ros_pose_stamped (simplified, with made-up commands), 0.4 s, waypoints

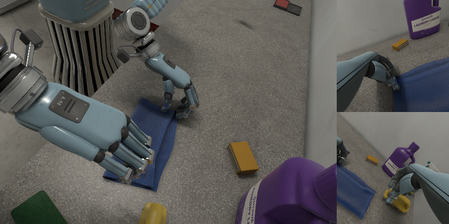R 483 -504 157, 0 0 -100, 98 21 0, 35, tips 16 63 127, 25 115 127, 6 115 128, -11 116 122, -28 118 106. L 508 -256 26, -1 -32 -95, -97 -21 9, 27, tips 16 -67 126, 25 -111 127, 6 -111 127, -11 -112 123, -28 -114 107. Camera 595 -658 518, -15 61 -78, 90 40 15
right_pose: {position: {x: 0.4832, y: -0.5036, z: 0.1569}, orientation: {x: -0.627, y: -0.779, z: -0.001, w: 0.000}}
right_gripper: {position: 0.0355}
right_thumb: {thumb_x: 0.0160, thumb_y: 0.0631, thumb_z: 0.1269}
right_index: {index_x: 0.0246, index_y: 0.1150, index_z: 0.1274}
right_middle: {middle_x: 0.0064, middle_y: 0.1151, middle_z: 0.1275}
right_ring: {ring_x: -0.0112, ring_y: 0.1159, ring_z: 0.1221}
right_little: {little_x: -0.0275, little_y: 0.1182, little_z: 0.1061}
left_pose: {position: {x: 0.5083, y: -0.2556, z: 0.0260}, orientation: {x: 0.773, y: -0.614, z: 0.095, w: 0.131}}
left_gripper: {position: 0.0270}
left_thumb: {thumb_x: 0.0163, thumb_y: -0.0675, thumb_z: 0.1262}
left_index: {index_x: 0.0251, index_y: -0.1108, index_z: 0.1271}
left_middle: {middle_x: 0.0064, middle_y: -0.1110, middle_z: 0.1270}
left_ring: {ring_x: -0.0110, ring_y: -0.1117, ring_z: 0.1225}
left_little: {little_x: -0.0279, little_y: -0.1139, little_z: 0.1065}

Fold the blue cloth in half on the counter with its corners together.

right_pose: {position: {x: 0.4831, y: -0.5037, z: 0.1569}, orientation: {x: -0.627, y: -0.779, z: -0.001, w: 0.000}}
right_gripper: {position: 0.0352}
right_thumb: {thumb_x: 0.0160, thumb_y: 0.0630, thumb_z: 0.1268}
right_index: {index_x: 0.0245, index_y: 0.1148, index_z: 0.1274}
right_middle: {middle_x: 0.0064, middle_y: 0.1151, middle_z: 0.1276}
right_ring: {ring_x: -0.0112, ring_y: 0.1159, ring_z: 0.1220}
right_little: {little_x: -0.0274, little_y: 0.1183, little_z: 0.1060}
left_gripper: {position: 0.0139}
left_thumb: {thumb_x: 0.0163, thumb_y: -0.0729, thumb_z: 0.1259}
left_index: {index_x: 0.0251, index_y: -0.1033, index_z: 0.1271}
left_middle: {middle_x: 0.0063, middle_y: -0.1034, middle_z: 0.1270}
left_ring: {ring_x: -0.0110, ring_y: -0.1041, ring_z: 0.1226}
left_little: {little_x: -0.0280, little_y: -0.1065, little_z: 0.1065}
